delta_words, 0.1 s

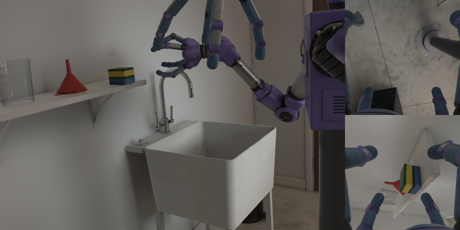R -61 87 1537, -97 5 23, -8 86 -51, 120, tips 0 -70 178, 70 0 179, 0 70 179, -70 0 179. L 76 34 777, -18 97 18, 5 -18 98, 195, tips 0 110 179, 110 0 179, 0 -110 179, -110 0 179. Camera 839, -2 22 98, 100 9 0

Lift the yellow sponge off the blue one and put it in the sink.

R left 13 up 6 near 9 tipnear 5 cw 3 tipright 3 open 1t500500500i500500501m500500501r500500501 L right 0 tipaway 0
